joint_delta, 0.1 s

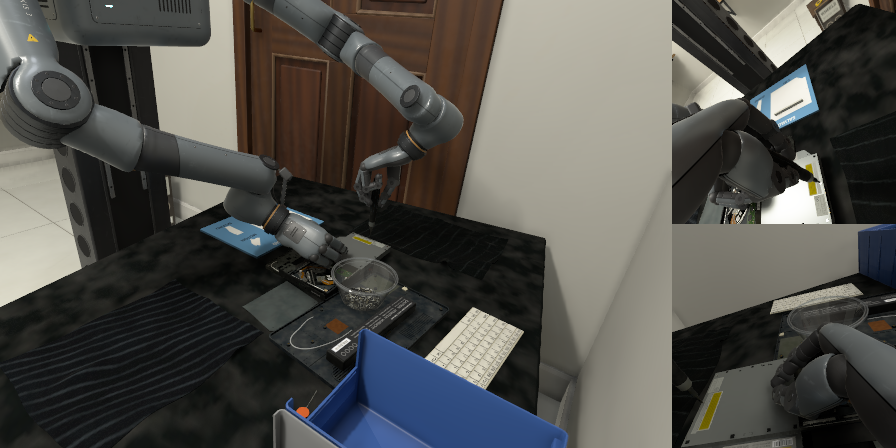R joints 35 13 -81 75 150 44 -26, 471 158 533, 25 74 -63, 95 -32 1, 0, tips 17 42 122, 24 53 125, 6 44 71, -13 41 63. L joints 42 48 -54 76 94 -101 -133, 480 275 620, 0 -5 -100, 95 30 -2, 8, tips 17 -34 123, 24 -58 124, 6 -59 124, -14 -43 56. Torso joints 527. Base. Camera 883 -468 960, -50 74 -44, 81 59 7

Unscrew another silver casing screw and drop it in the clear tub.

R500499500497499499500501t499501500i500497500m500500500r500500500 L500500500500500500500492t506464482i499518492m500520488r500500500 B500500500
